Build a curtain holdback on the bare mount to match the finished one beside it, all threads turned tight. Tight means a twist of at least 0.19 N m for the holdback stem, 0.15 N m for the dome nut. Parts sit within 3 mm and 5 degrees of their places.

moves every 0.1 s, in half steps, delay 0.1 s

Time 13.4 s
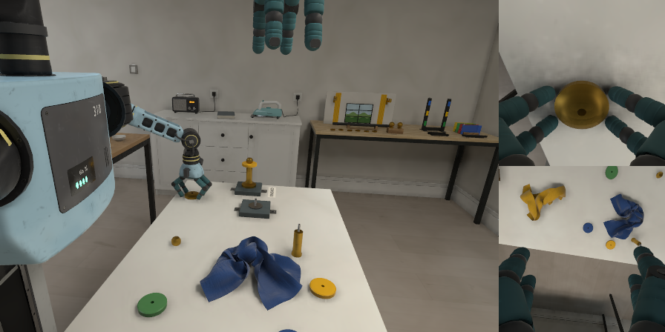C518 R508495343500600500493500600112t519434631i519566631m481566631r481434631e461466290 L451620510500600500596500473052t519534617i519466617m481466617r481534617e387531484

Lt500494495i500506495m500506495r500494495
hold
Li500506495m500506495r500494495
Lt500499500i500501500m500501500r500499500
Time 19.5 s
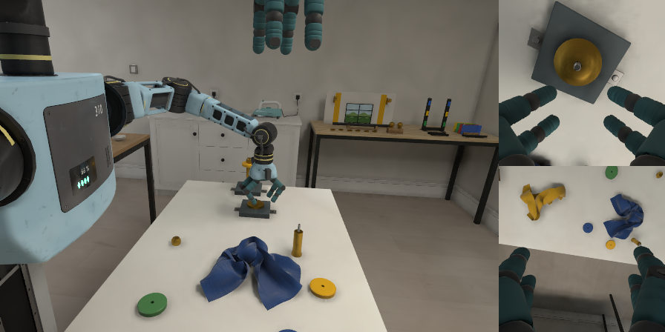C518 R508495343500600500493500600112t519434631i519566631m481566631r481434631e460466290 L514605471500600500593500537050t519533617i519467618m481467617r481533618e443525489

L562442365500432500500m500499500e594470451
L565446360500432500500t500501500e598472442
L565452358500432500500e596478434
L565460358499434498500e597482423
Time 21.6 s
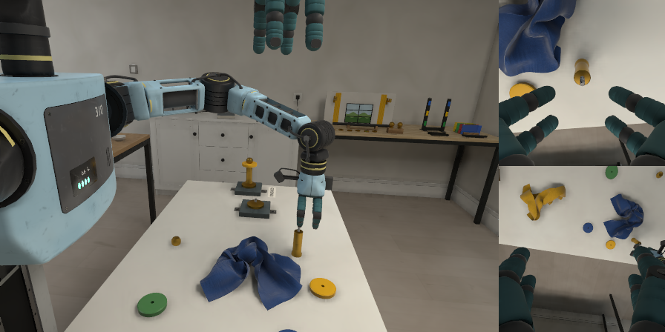C518 R508495343500600500493500600112t519434631i519566631m481566631r481434631e460467290 L539594421500600500520500598052t519534617i519466617m481466617r481534617e478520462

hold
L499512498t500493494i500507494m500507494r500493494
L499526498t500494496i500503499m500503499r500497499
L499540498t500491497i500515495m500515495r500485495
L499548498t500497497i500504497m500504497r500496497
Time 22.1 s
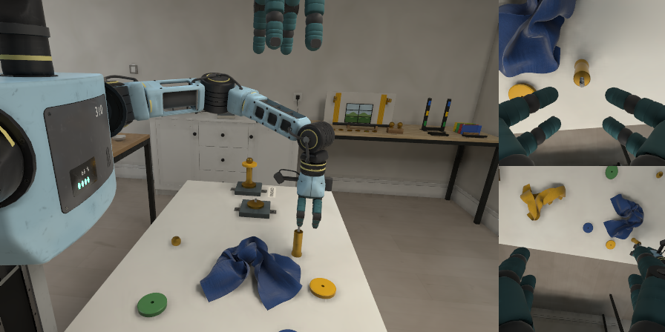C518 R508495343500600500493500600112t519434631i519566631m481566631r481434631e460467290 L539596421500600500520500598043t519529613i519470614m481470614r481530614e478521462

L498554499m500501496r500499496
L498556499t500500497i500498497m500498497r500502497
L498550501t500499498i500500498m500500498r500500498
L498542501t500499499i500501499
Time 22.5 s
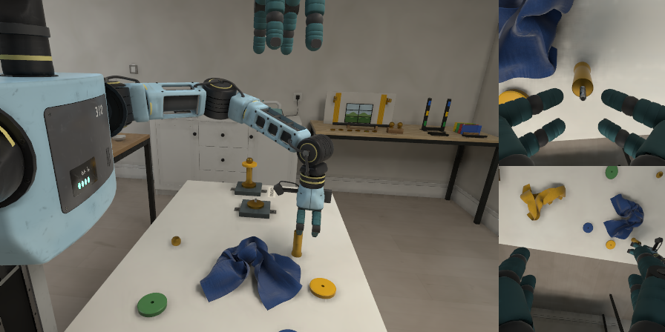C518 R509495343500600500493500600112t519434631i519566631m481566631r481434631e460467290 L540603420500600500520500598035t519526611i519475611m481475611r481525611e479525461

L498526501t500492495i500512493m500513493r500487493
Lt500499500i500501499m500501499r500499499
hold
L498500499
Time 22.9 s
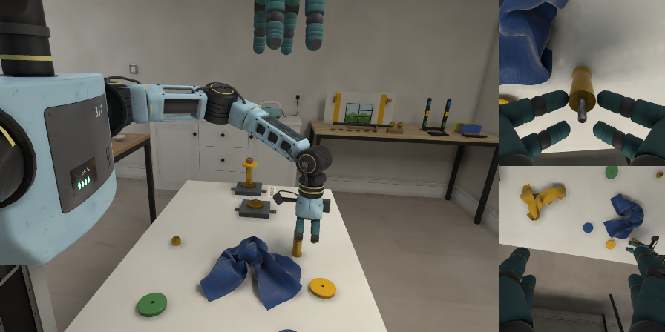C518 R509495343500600500493500600112t519434631i519566631m481566631r481434631e460467290 L540609421500600500520500598024t519521607i519481607m481481607r481519607e480527460

hold
hold
Lt500495500i500506500m500506500r500494500
Li500510500m500510500r500490500
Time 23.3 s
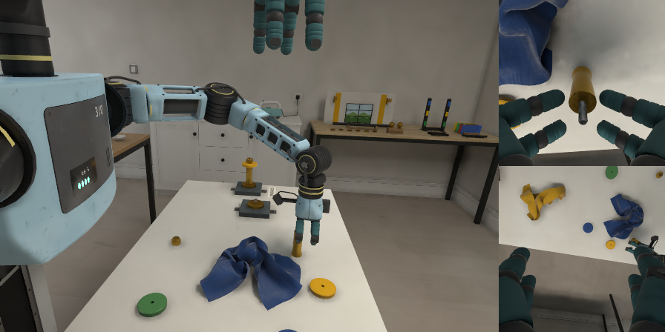C518 R508495343500600500493500600112t519434631i519566631m481566631r481434631e460467290 L540610421500600500520500598031t519524609i519476609m481476609r481524609e480527460

Lt500495500i500505500m500505500r500495500
Lt500495500i500505500m500505500r500495500
Lt500497498i500504497m500504498r500496498
Lt500491493i500514490m500513491r500487491
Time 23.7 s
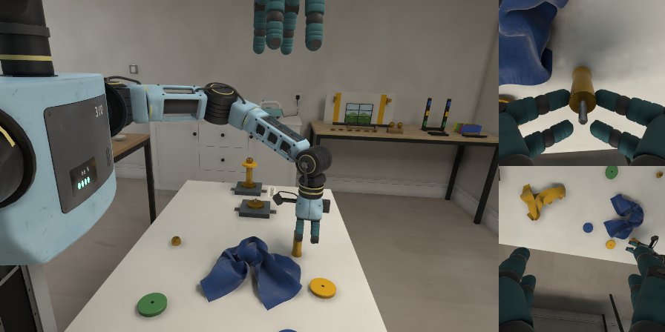C518 R508495343500600500493500600112t519434631i519566631m481566631r481434631e460467290 L540610421500600500520500598019t519518610i519483609m481484609r481516609e480527460

Lt500486488i500521482m500518484r500482484
Lt500486488i500522480m500516485r500484485
L496496501498496501500t500485489i500522481m500511493r500489493
L490488515498484501500t500486491i500521482m500508496r500492496
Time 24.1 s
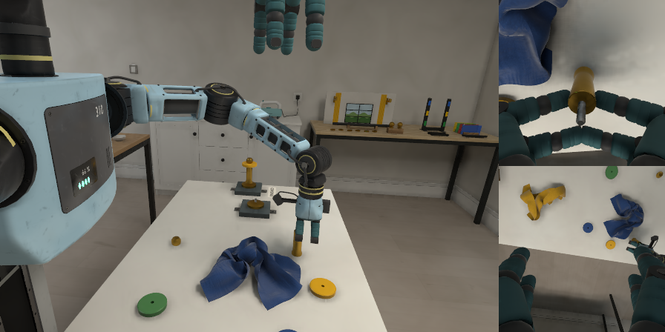C518 R509495343500600500493500600112t519434631i519566631m481566631r481434631e460467290 L540610421500600500520500598015t519516607i519485608m481495600r481505600e480527460

L481478536500470500500t500487492i500520484m500507497r500493497
L468468571500452500500t500488493i500519485
L455460602500438500500t500489493i500518486m500506496r500494496e440468575
L442458630500428500500t500490494i500517488m500505497r500495497
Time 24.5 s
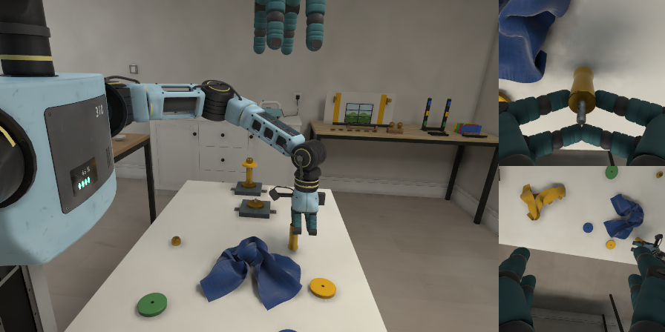C518 R509495343500600500493500600112t519434631i519566631m481566631r481434631e460467290 L537607427500600500503500600016t519516608i519484609m481495603r481505603e477526464

L435456649500424500500i500516489m500504497r500496497
L430460658501422502500t500491495i500515490m500503498r500497498
L429462663501422502500i500514490m500502498r500498498
L427466663501422502500t500492496i500514491m500502499r500498499
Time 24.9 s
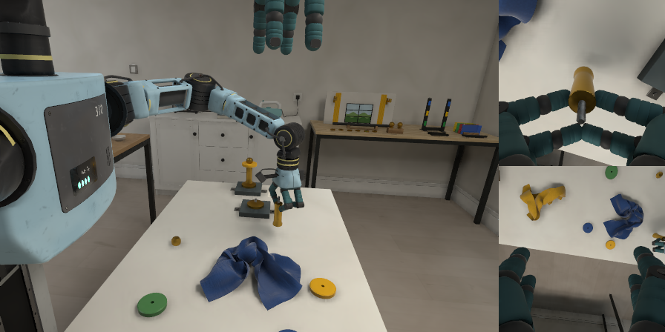C518 R508495343500600500493500600112t519434631i519566631m481566631r481434631e460466290 L529601447501600500469501595016t519516608i519484609m481494604r481506604e463522479

L428468661501422502500i500513491m500502499r500498499
L433474649501422502500r500499499
L439482633501424502500t500492496m500501499
L452492605501430502500t500493496i500512492r500499499
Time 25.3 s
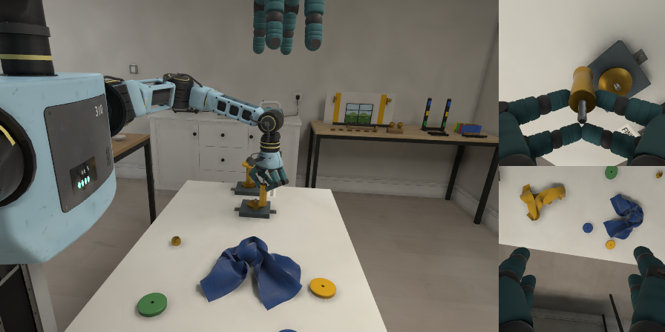C518 R508495343500600500493500600112t519434631i519566631m481566631r481434631e460466290 L517596474501600499429501570016t519517609i519484609m481494604r481506604e445522489

L465502576501442502500
L479504545502462501500m500501499
Lt500493496
hold
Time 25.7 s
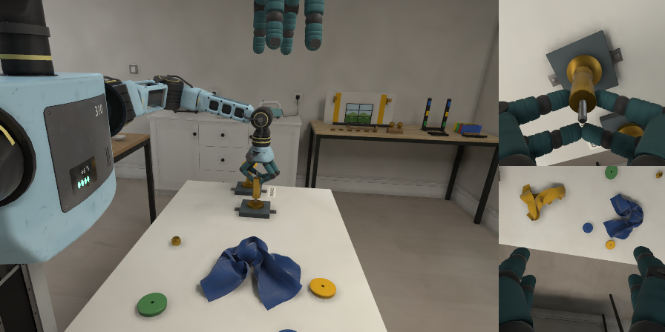C518 R508495343500600500493500600112t519434631i519566631m481566631r481434631e460466290 L511596487500600500411500546016t519517609i519484609m481493604r481507604e437524491

hold
L498498499500498500500
hold
hold
L497498497
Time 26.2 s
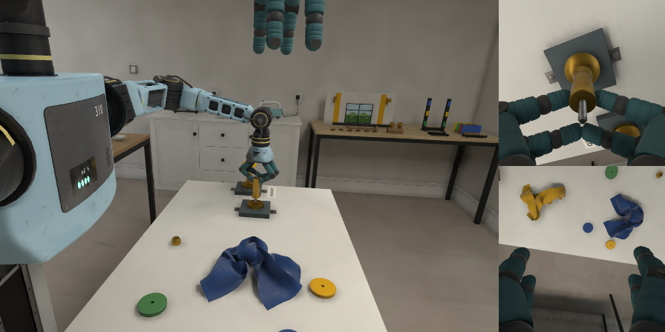C518 R508495343500600500493500600112t519434631i519566631m481566631r481434631e460466290 L511597487500600500410500544016t519517609i519484609m481493604r481507604e436524491

L497502497
L497506497
L498510499
L499512498
L499512498
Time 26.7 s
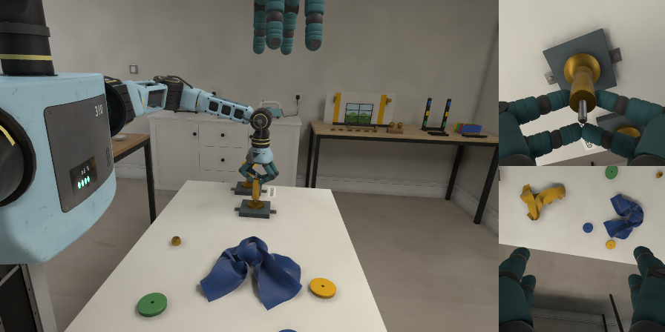C518 R508495343500600500493500600112t519434631i519566631m481566631r481434631e460466290 L511597487500600500410500544016t519517609i519484609m481493604r481507604e437524491

L497512497
L497508497
hold
hold
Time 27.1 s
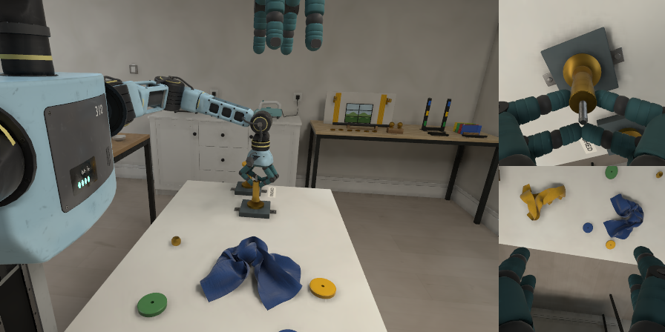C518 R509495343500600500493500600112t519434631i519566631m481566631r481434631e460466290 L511600487500600500410500544016t519517609i519484609m481493604r481507604e437525491

hold
hold
L501500496500524500500
L506500492500552500500e511496495
L509500487500592500500e517490493
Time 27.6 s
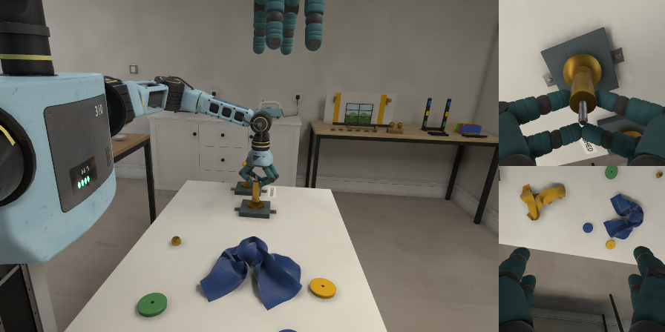C518 R508495343500600500493500600112t519434631i519566631m481566631r481434631e460466290 L511600487500600500411500546016t519517609i519484609m481493604r481507604e437525491

L511500480502624499500
L510500476502646499500
L507500473502656499500
L500500471500660500500
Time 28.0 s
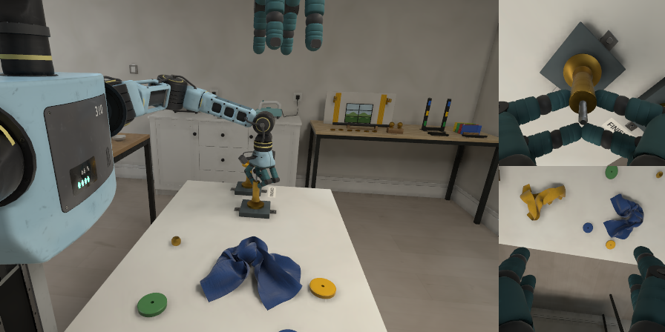C518 R509495343500600500493500600112t519434631i519566631m481566631r481434631e460466290 L513600485500600500450500586016t519517609i519484609m481493604r481507604e440524490

L496500470500662500500
L490500472500664500500
L485500475500664500500
Re503500503 L480500479499662498500e488498503
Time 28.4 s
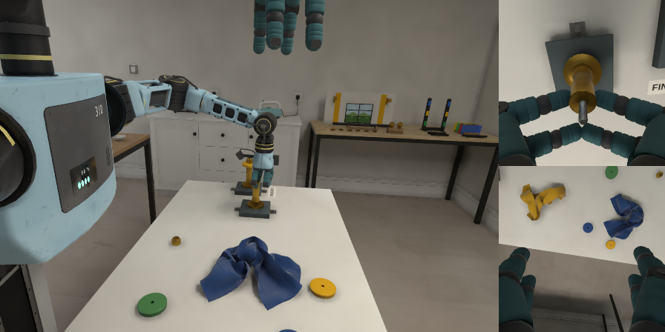C518 R508495343500600500493500600112t519434631i519566631m481566631r481434631e460466290 L514600481499600500533500594016t519517609i519484609m481493604r481507604e440524490

L477500484499662498500
L474500488500662500500
L472500495500662500500
L471500500500662500500
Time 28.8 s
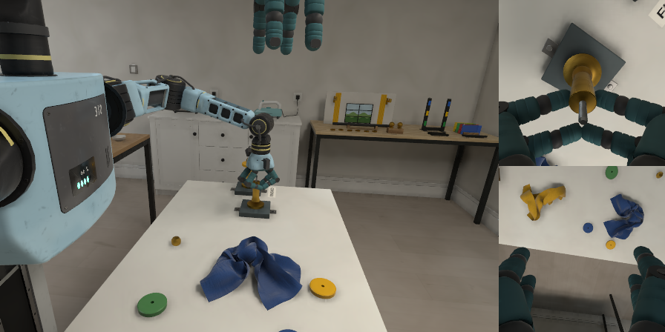C518 R508495343500600500493500600112t519434631i519566631m481566631r481434631e460466290 L510600478500600500594500535016t519517609i519484609m481493604r481507604e438524491

L472500506498662501500
L476500511500660500500
L480500516500660500500
L483500521500662500500
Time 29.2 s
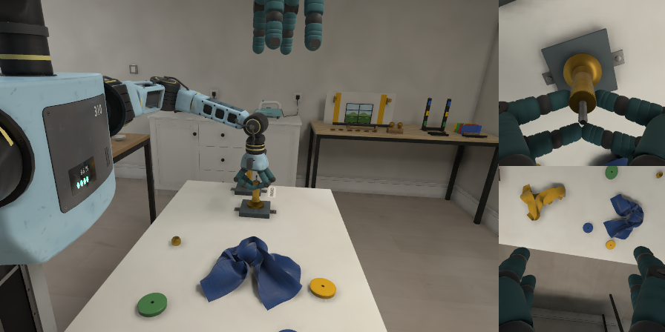C518 R508495343500600500493500600112t519434631i519566631m481566631r481434631e460466290 L506600478500600500587500451016t519517609i519484609m481493604r481507604e433525492

L488500524501662502500
L494500524501662502500
L499500525501662502500e501496502
L505500526500662500500e506496500
